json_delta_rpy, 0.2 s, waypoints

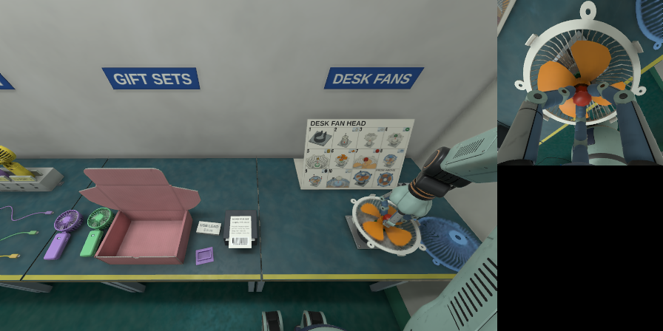R 332 -254 146, 0 0 -100, -96 -27 0, 22, tips 0 -16 145, 18 11 146, -17 11 145. Base. Camera 53 210 708, 67 0 -74, 0 -100 0

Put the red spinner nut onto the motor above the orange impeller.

{"arm": {"position": {"x": -0.1, "y": -1.5, "z": 0.0}, "rotation": {"roll": 0.0, "pitch": 0.0, "yaw": -27.5}, "grip": 0.14, "thumb": {"thumb_x": 0.0, "thumb_y": 24.1, "thumb_z": -15.0}, "index": {"index_x": -39.9, "index_y": -18.1, "index_z": -32.1}, "middle": {"middle_x": 38.6, "middle_y": -18.5, "middle_z": -32.0}}}
